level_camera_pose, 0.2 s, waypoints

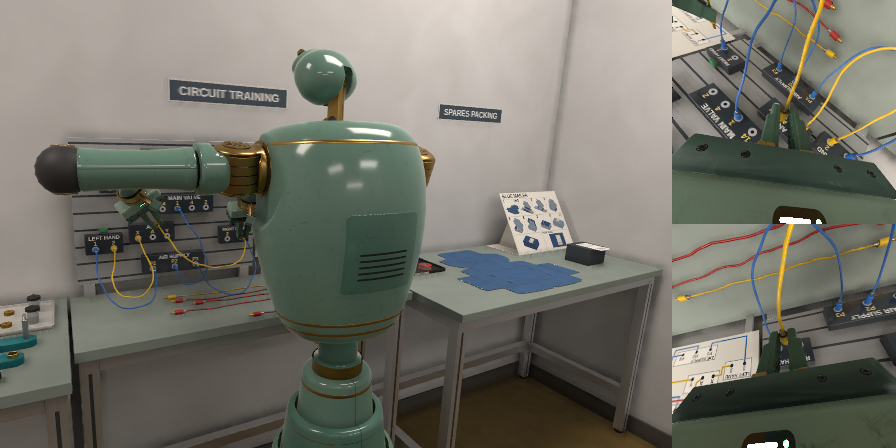R -278 333 1404, -23 85 47, -88 3 -48, 12. L -498 280 1272, 15 71 68, -69 57 -45, 12. Base. Camera 523, 1 20 98, 100 -5 0
R430583601477585547412503452012 L376570568515571568431557455012 B500500500

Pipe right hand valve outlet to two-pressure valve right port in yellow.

R421590607475585546413502451000 L380583583516571568431557457000
